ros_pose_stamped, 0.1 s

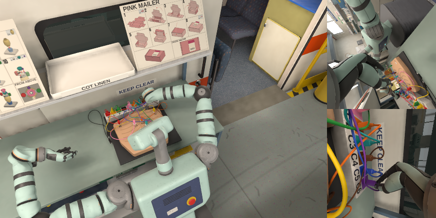R 692 -177 94, 21 -59 -78, 96 26 7, 0, tips 12 32 104, 14 44 105, 6 36 60. L 432 359 198, 50 -70 -51, 82 58 0, 16, tips 13 -19 104, 13 -60 106, 5 -36 62. Base. Camera -221 177 1096, 58 -27 -76, -44 -90 -2
right_pose: {position: {x: 0.6920, y: -0.1773, z: 0.0937}, orientation: {x: 0.581, y: 0.743, z: -0.176, w: 0.282}}
right_gripper: {position: 0.0000}
right_thumb: {thumb_x: 0.0124, thumb_y: 0.0320, thumb_z: 0.1042}
right_index: {index_x: 0.0138, index_y: 0.0442, index_z: 0.1053}
right_middle: {middle_x: 0.0056, middle_y: 0.0363, middle_z: 0.0600}
left_pose: {position: {x: 0.4324, y: 0.3589, z: 0.1983}, orientation: {x: 0.399, y: 0.773, z: -0.228, w: 0.438}}
left_gripper: {position: 0.0163}
left_thumb: {thumb_x: 0.0125, thumb_y: -0.0192, thumb_z: 0.1044}
left_index: {index_x: 0.0130, index_y: -0.0597, index_z: 0.1057}
left_middle: {middle_x: 0.0052, middle_y: -0.0364, middle_z: 0.0620}
base: {forward: 0.0000, left: 0.0000, turn_left: 0.000}

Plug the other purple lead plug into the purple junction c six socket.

right_pose: {position: {x: 0.6919, y: -0.1774, z: 0.0933}, orientation: {x: 0.581, y: 0.743, z: -0.176, w: 0.281}}
right_gripper: {position: 0.0002}
right_thumb: {thumb_x: 0.0140, thumb_y: 0.0454, thumb_z: 0.1002}
right_index: {index_x: 0.0163, index_y: 0.0308, index_z: 0.1008}
right_middle: {middle_x: 0.0056, middle_y: 0.0363, middle_z: 0.0571}
left_pose: {position: {x: 0.4325, y: 0.3590, z: 0.1982}, orientation: {x: 0.399, y: 0.773, z: -0.228, w: 0.438}}
left_gripper: {position: 0.0162}
left_thumb: {thumb_x: 0.0125, thumb_y: -0.0191, thumb_z: 0.1044}
left_index: {index_x: 0.0130, index_y: -0.0597, index_z: 0.1059}
left_middle: {middle_x: 0.0051, middle_y: -0.0364, middle_z: 0.0622}
base: {forward: 0.0000, left: -0.0002, turn_left: 0.000}
